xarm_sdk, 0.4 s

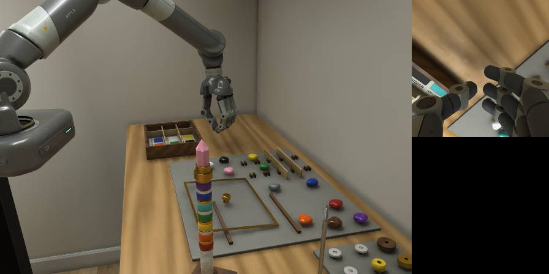R 569 416 103, 7 -5 -100, 82 -56 9, 8, tips 0 -17 175, 30 14 178, 0 14 178, -30 15 178. Base. Camera 555 -752 486, -3 94 -35, 100 2 -3
arm.set_servo_cartesian([569.1, 415.7, 103.3, 175.1, 0.1, 55.5])
arm.set_gripper_position(46)
arm.move_thumb(0.0, -17.1, 175.3)
arm.move_index(30.3, 14.3, 177.6)
arm.move_middle(0.0, 14.4, 177.6)
arm.move_ring(-30.3, 14.7, 177.7)
base.move(0.0, 0.0, 0.0)

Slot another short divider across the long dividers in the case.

arm.set_servo_cartesian([647.0, 366.2, 104.2, 174.4, -0.5, 72.3])
arm.move_thumb(0.0, -17.3, 175.3)
arm.move_index(30.3, 13.8, 177.5)
arm.move_middle(0.0, 14.2, 177.6)
arm.move_ring(-30.3, 14.3, 177.7)
base.move(0.1, 0.0, 0.0)
